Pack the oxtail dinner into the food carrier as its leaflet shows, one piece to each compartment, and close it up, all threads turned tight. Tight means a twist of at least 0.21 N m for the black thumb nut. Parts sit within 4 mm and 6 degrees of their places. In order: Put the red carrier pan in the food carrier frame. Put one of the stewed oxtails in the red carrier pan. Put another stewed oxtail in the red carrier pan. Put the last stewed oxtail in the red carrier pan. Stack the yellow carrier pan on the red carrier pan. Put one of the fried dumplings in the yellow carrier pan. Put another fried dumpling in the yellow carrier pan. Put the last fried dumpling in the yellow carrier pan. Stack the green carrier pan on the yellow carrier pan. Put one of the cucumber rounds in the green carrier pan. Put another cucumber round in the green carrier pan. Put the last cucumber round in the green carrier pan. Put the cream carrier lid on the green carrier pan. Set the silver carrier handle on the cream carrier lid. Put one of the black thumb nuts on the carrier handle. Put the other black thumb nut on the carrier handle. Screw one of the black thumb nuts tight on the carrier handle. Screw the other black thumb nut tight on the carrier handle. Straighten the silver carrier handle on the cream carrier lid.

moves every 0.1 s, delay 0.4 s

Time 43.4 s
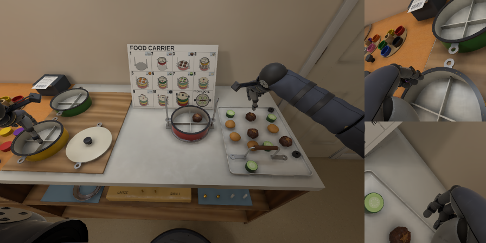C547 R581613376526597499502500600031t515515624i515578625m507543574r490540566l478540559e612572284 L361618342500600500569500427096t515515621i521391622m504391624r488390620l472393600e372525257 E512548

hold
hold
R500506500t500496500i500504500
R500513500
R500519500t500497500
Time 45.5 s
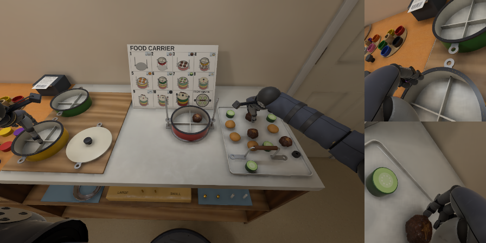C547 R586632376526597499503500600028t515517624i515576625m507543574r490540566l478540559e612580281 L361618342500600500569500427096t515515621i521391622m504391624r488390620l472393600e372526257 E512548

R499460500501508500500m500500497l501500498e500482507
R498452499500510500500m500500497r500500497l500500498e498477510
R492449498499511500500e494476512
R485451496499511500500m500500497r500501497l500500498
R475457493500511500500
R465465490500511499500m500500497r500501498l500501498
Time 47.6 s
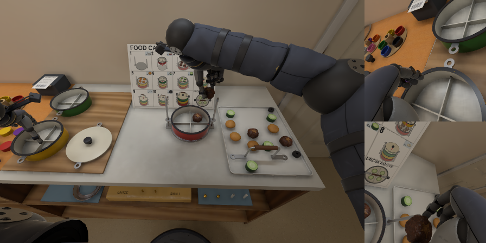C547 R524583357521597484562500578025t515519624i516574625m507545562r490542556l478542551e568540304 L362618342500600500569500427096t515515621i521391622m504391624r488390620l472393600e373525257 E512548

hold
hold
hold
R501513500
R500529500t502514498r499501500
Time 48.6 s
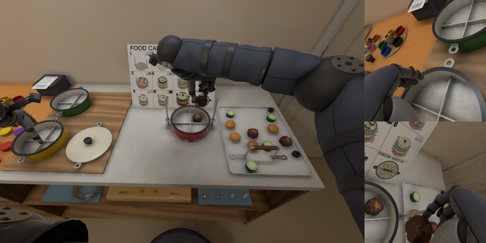C547 R521592357520596483563500578025t516519624i516574625m507545562r490543556l478542551e565542305 L361618342500600500569500427096t515515621i521391622m504391624r488390620l472393600e372525258 E512548

R500538499e498532498
R500527499
R500519499
R500509500e501510498
hold
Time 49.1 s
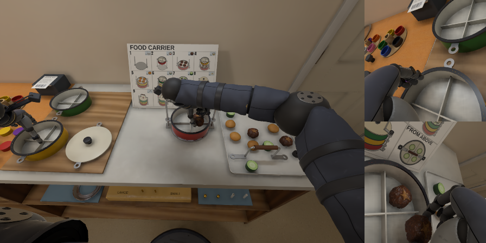C547 R520620357521596483563500578025t516519624i516574625m507545562r489543556l478542551e565561306 L361618342500600500569500427096t515515621i521391622m504391624r488390620l472393600e372525257 E512548

hold
hold
Rt500507499i500493499
Rt501500500i500499500
Rt500499500i500502500
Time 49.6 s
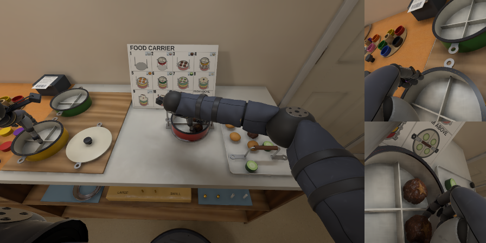C547 R520629356520597484563500578025t516519624i516574625m507545562r489543556l478542551e564569305 L361618342500600500569500427096t515515621i521391622m504391624r488390620l472393600e372525257 E512548

Rt500498500i500503500
Rt499498500
Rt500498500
hold
Rt499499500m500499505r500498504l500500502
R500493500501500501500
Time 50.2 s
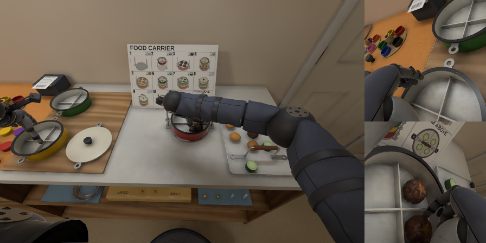C547 R520629356520597484563500578029t517517625i515577625m507545562r489543556l478542551e564569305 L361618342500600500569500427096t515515621i521391622m504391624r488390620l472393600e372525257 E512548

R501481500502500502500r500499502
R501466499502500503500m500500502r500500502l500500502
R501454499503501504500m500499504r500499503l501497503e510475502
R501447499503501504500i500501500m500499505r501498503l501498503e511460502
R501445499503500504500m500500505r501499503e510450499
R503446499504500504500r500500502l501500502e512449495
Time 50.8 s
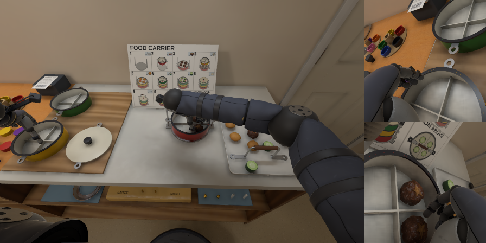C547 R520626357519597485563500578031t516515625i515578625m507544567r490541560l478541553e566567305 L361618342500600500569500427096t515515621i521391622m504391624r488390620l472393600e372525257 E512548

R509447498504501505500r500500502l501499502e516455492
R521458496503501505500r500500502l500500502e528470489
R538477493503501504500l500500502e541487487
R549497491503500504500e553501483
R552512491503500505500e555510480
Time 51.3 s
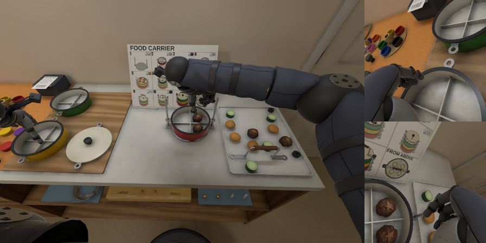C547 R521598356512599492563499577031t516515625i515578625m507543573r490540564l479539557e572546305 L361618342500600500569500427096t515515621i521391622m504391624r488390620l472393600e372525257 E512548

R551520491503501505500e552513477
R549522491504501504500e550514473
R549522491504500504500e548515469
R550522491503500504500e545518466
R550522491503501504500e541522464
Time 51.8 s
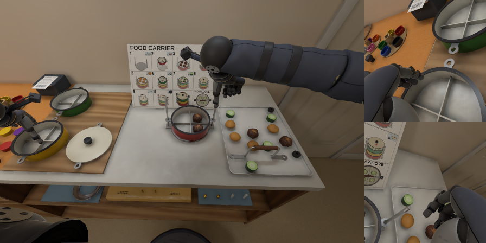C547 R540589353503600498564500577031t516515625i515579625m507544574r490540566l479539559e594540296 L361618342500600500569500427096t515515621i521391622m504391624r488390620l472393600e372525257 E512548

R550522491504501505500e537520461
R550521491504501505500
R550521490504501504500
R550522490504500504500
R550522491504500504500
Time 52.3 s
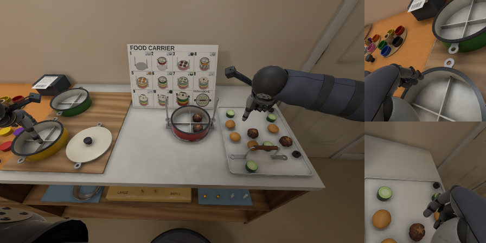C547 R567601348495600505565500576031t516515625i515579625m507544574r490540566l479539560e619549279 L361618342500600500569500427096t515515621i521391622m504391624r488390620l472393600e372525257 E512548

R549521491504501504500e518507457
R548521491503501505500e513504462
R541517493503501504500
R529512495
R516507497502500501500 L500500500
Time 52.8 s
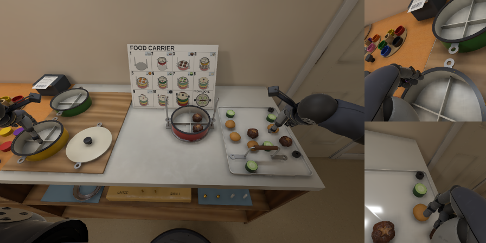C547 R594613343487598513566499576031t516515625i515579625m507544574r490540566l479539560e635557255 L361618342500600500569500427096t515515621i521391622m504391624r488390620l472393600e372525257 E512548

hold
hold
hold
hold
hold
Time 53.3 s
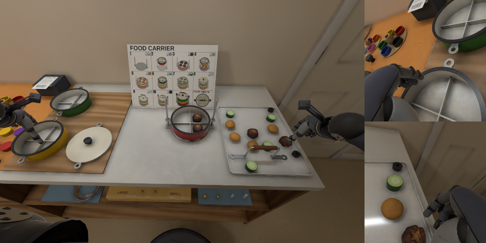C547 R612621340481597517566500575031t516515625i515579625m507544574r490540566l479539560e639559241 L361618342500600500569500427096t515515621i521391622m504391624r488390620l472393600e372525258 E512548

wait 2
R499507500t500496500i500504500
R499514500
R500519500
R501520500
R500517500
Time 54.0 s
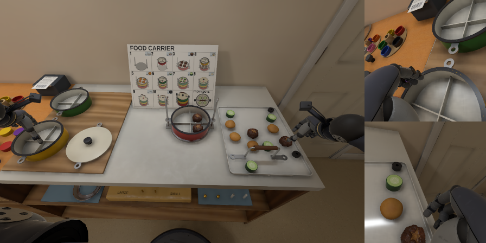C547 R612621340481597518566499575031t516515625i515579625m507544574r490540566l479539560e639559241 L361618342500600500569500427096t515515621i521391622m504391624r488390620l472393600e372525257 E512548

R499512500
R500506500
hold
hold
hold
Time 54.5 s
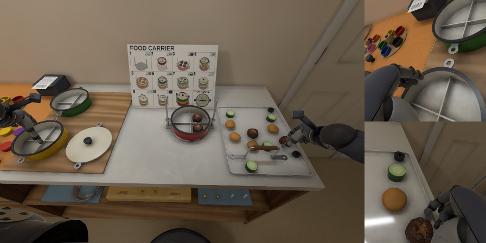C547 R612631340481597517566500575037t515511625i515582625m507544574r490540566l479539560e639562242 L361618342500600500569500427096t515515621i521391622m504391624r488390620l472393600e372525257 E512548

Rt500509500i500492500
Rt500503500i500498500
Rt500507499i500494500m500500499r500501499l500500499
Rt500499500i500495500m500500501r500500501l501500500
hold
Rt500504500m499500500r499500500
Rt501513498i501493499m500500497r500500497l500500498
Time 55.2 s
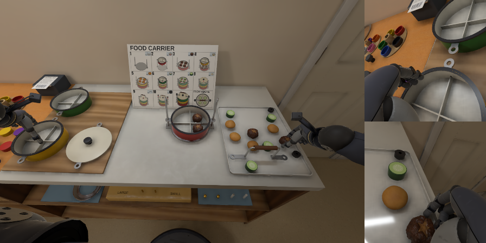C547 R612632340481597518566499575030t515516625i515578625m507544574r490540566l479539560e639563242 L361618342500600500569500427096t515515621i521391622m504391624r488390620l472393600e372525257 E512548

Rt501517497i501489498r500500497
R500493500i501488498m500500497r500500497l500500497
R500480500t500515497i501485497m500500497r500500497l501500497
R500465500500501500500m500500497r500500497e502487496
R498453500t501514498i502485497m500500497r500500497l501501498e502483496
